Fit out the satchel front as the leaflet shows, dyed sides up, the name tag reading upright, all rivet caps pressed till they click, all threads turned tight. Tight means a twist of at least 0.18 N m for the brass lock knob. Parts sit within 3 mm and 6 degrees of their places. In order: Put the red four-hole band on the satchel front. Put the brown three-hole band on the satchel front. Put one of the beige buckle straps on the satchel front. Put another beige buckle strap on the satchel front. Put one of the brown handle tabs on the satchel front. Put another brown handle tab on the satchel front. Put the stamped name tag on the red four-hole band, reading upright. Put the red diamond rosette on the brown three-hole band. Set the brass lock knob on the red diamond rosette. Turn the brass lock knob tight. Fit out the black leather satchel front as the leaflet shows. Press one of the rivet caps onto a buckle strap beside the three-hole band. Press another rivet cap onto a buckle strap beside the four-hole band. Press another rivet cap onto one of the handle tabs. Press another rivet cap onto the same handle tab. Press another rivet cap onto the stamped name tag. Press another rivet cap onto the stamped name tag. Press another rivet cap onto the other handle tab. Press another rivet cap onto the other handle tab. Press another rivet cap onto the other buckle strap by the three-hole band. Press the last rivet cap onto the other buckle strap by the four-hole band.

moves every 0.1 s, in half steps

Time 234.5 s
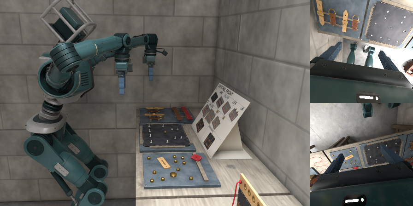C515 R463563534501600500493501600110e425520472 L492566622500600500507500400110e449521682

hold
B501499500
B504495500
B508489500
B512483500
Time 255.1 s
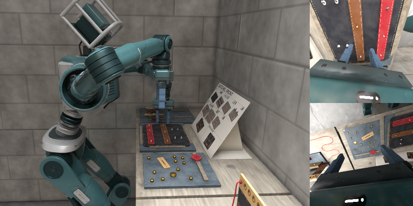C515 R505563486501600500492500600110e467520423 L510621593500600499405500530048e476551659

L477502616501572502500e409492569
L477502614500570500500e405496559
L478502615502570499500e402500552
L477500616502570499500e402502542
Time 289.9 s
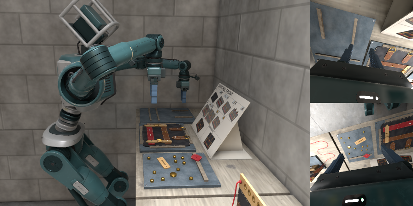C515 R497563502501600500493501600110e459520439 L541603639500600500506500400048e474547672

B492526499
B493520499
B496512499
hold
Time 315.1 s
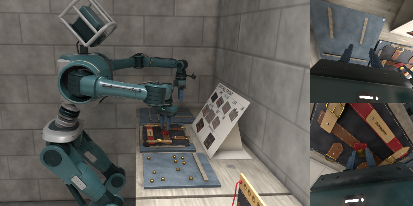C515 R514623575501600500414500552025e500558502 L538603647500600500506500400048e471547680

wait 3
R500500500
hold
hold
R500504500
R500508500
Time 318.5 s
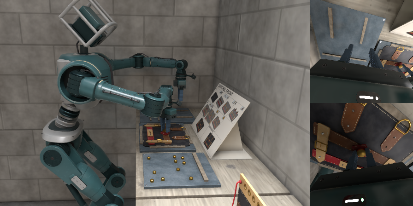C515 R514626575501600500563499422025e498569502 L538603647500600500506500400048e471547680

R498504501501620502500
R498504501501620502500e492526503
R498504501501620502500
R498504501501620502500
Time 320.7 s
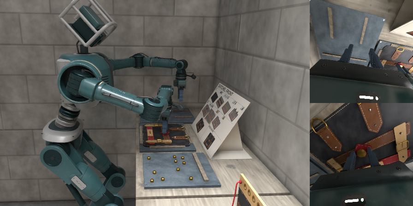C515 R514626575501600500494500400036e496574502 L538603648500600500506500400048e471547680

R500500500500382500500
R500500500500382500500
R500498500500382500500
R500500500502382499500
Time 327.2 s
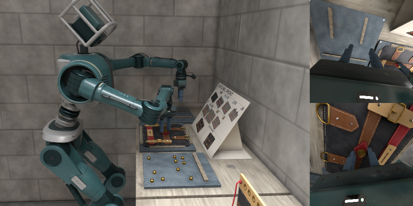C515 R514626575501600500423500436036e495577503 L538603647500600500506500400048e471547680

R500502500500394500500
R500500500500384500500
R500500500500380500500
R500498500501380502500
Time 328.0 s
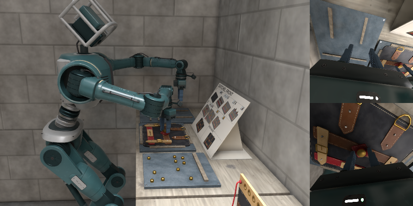C515 R514627574501600500573499432036e497569502 L538603647500600500506500400048e471547680

R503498500500382500500
R500500500500382500500
R500500500500380500500
R500500500502380499500
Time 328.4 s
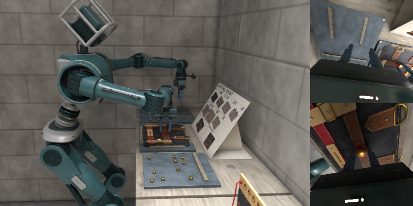C515 R514626575501600500599500512036e498566502 L538603647500600500506500400048e471547680

R500500500502382499500
R500498500500382500500
R500500500500382500500
R500500500500382500500
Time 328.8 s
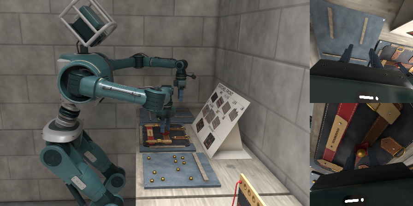C515 R514626575501600500554499584036e499563502 L538603648500600500506500400048e471547680

R502500499500382500500
R500498500500380500500
R500500500500382500500
R500500500500382500500
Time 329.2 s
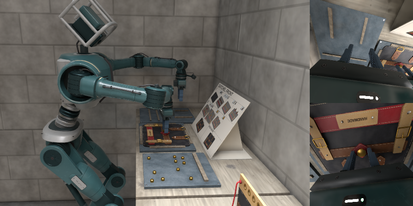C515 R514626575500600500471500596036e499561502 L538603647500600500506500400048e471547680

R500500500500384500500
R500500500500404500500
R500500500500430500464
R500500500500460500500
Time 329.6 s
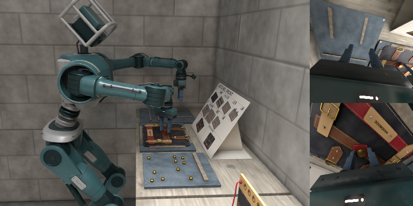C515 R514626574500600500416500555036e499560502 L538603647500600500506500400048e471547680

hold
hold
hold
hold
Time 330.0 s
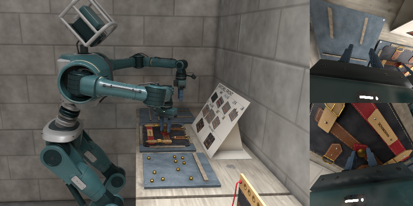C515 R514626575500600500413500549026e499560502 L538603647500600500506500400048e471547680

hold
hold
R500500500500504500500
R500500500500526500500
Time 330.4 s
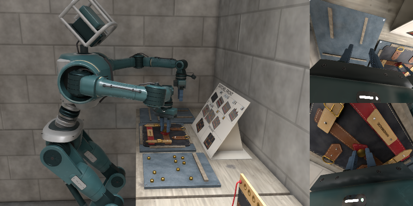C515 R514626574500600500414500552025e499560502 L538603647500600500506500400048e471547680

R500500500500552500500
R500500500500582500500
R500500500500606500500
R500500500500616500500
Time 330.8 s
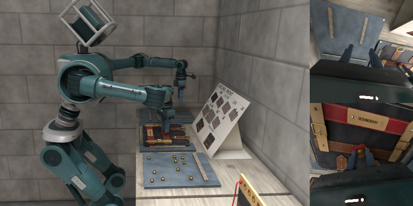C515 R514626575500600500463500593025e499561502 L538603647500600500506500400048e471547680

R500500500500618500500
R500500500500618500500
R500500500500618500500
R500500500500618500500
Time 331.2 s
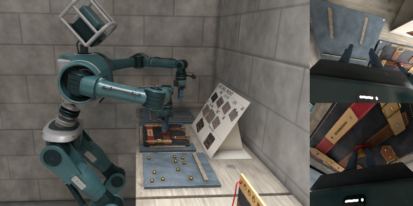C515 R514626575501600500547499588025e499563502 L538603647500600500506500400048e471547680

R500500500498618501500
R500500500498618501500
R500500500500620500500
R500500500500620500500
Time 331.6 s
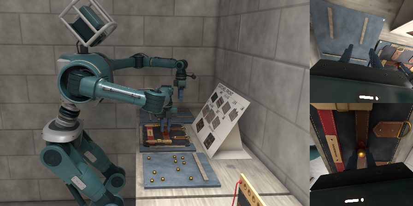C515 R514626575501600500598499521025e498565502 L538603648500600500506500400048e471547680

R500500500501618502500
R500500500501618502500
R500500500501618502500
R499500498500618503500
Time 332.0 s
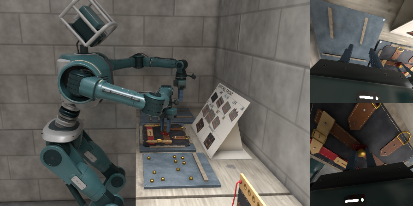C515 R514626575501600500579499439025e498568502 L538603648500600500506500400048e471547680

R499500498500618503500
R500500500501618502500
R500500500501618502500
R498500501501618502500
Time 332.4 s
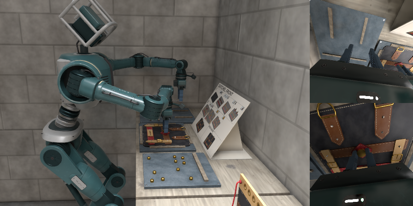C515 R514626574501600500505500400025e497572502 L538603648500600500506500400048e471547680

R498500501500618500500
R498500501500620500500
R498500501500616500500
R498500501500594500500
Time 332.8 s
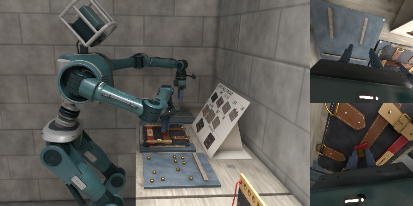C515 R514626574501600500429500430025e496576502 L538603647500600500506500400048e471547680

R498500501501570502500
R498500501501538502500
R498500501500514500511
hold
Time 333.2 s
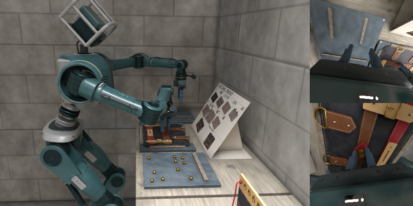C515 R514626574501600500414501449029e495578503 L538603647500600500506500400048e471547680

hold
hold
hold
hold
R502500499500474500500
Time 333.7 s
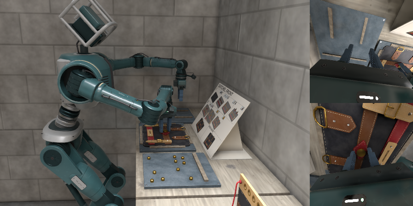C515 R514626575501600500415501447036e495578503 L538603648500600500506500400048e471547680

R502500499500446500500
R500500500500416500500
R500500500500396500500
R500500500500386500500
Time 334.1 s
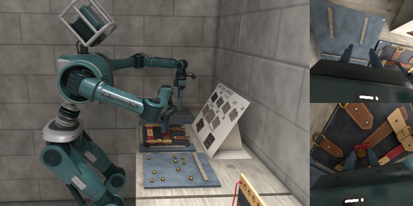C515 R514626574501600500464500407036e496575502 L538603648500600500506500400048e471547680

R500500500500382500500
R500500500502380499500
R500500500502382499500
R500500500500382500500
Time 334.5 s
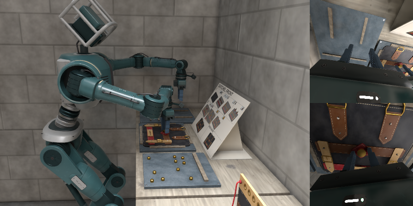C515 R514627575501600500549500413036e497571502 L538603647500600500506500400048e471547680

R502500499500382500500
R500500500500382500500
R500500500500382500500
R500500500500382500500
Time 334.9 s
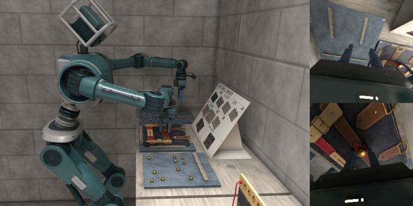C515 R514627574501600500598499481036e498567502 L538603647500600500506500400048e471547680

R500498500500382500500
R500500500500382500500
R500500500500382500500
R500500500500382500500
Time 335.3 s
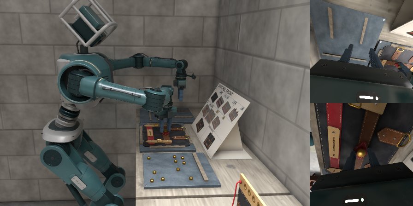C515 R514627574501600500578500562036e499564502 L538603647500600500506500400048e471547680

R500500500500382500500
R500500500500382500500
R500500500500382500500
R500500500500380500500
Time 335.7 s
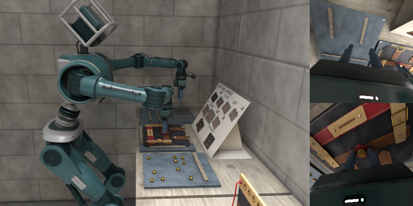C515 R514627574501600500503500600036e499562502 L538603647500600500506500400048e471547680

R500500500500382500500
R500500500500382500500
R500500500500386500500
R500500500500406500500
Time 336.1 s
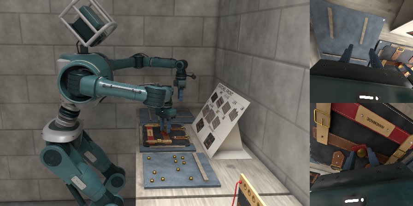C515 R514627574501600500427501569036e499560502 L538603647500600500506500400048e471547680

R500500500500430500464
R500500500500460500500
hold
hold
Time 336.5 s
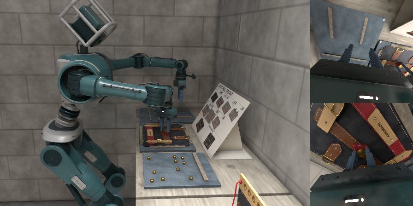C515 R514627574501600500413501549025e499560502 L538603647500600500506500400048e471547680

R500500500500506500500
R500500500500526500500
R500500500500552500500
R500500500500582500500
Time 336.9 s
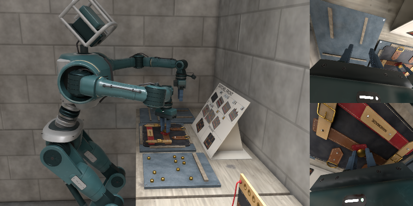C515 R514627574501600500429501570025e499560502 L538603647500600500506500400048e471547680

R500500500500606500500
R500500500500616500500
R500500500500618500500
R500500500501618502500
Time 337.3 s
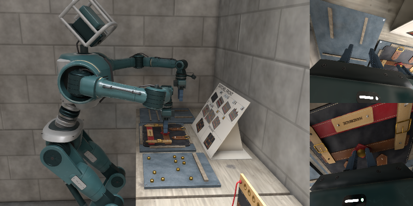C515 R514627574501600500505500600025e499562502 L538603647500600500506500400048e471547680

R500500500501618502500
R500500500500618500500
R500500500500620500500
R500500500500618500500
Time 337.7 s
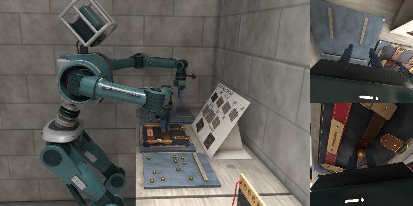C515 R514627574501600500579499561025e499564502 L538603647500600500506500400048e471547680

R500500500500618500500
R500500500500620500500
R500500500500618500500
R500500500501618502500
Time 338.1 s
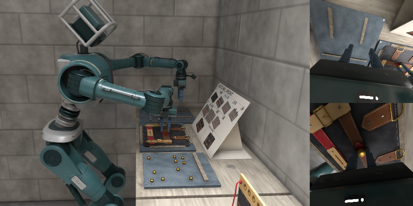C515 R514627574501600500598499479025e498567502 L538603648500600500506500400048e471547680

R500500500501618502500
R500500500500620500500
R500500500500618500500
R500500500501618502500
